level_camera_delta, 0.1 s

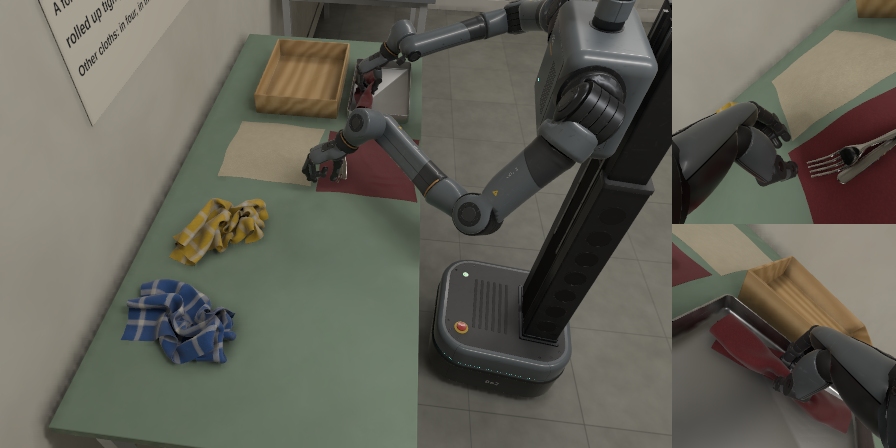R 118 938 1496, 3 100 -1, -99 3 11, 6, tips 17 35 124, 24 58 125, 6 57 124, -13 52 122. L -28 916 1031, -1 100 1, 100 1 -8, 32, tips 17 -23 123, 26 -71 125, 6 -71 125, -13 -40 66. Base. Camera 963, 1 73 68, 100 -1 0

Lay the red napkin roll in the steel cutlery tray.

R501493500500500497498t500501500i500498499m500500499r500500500 L500500500500500500501t500500500i500500500m500500500r500500499 B500500500
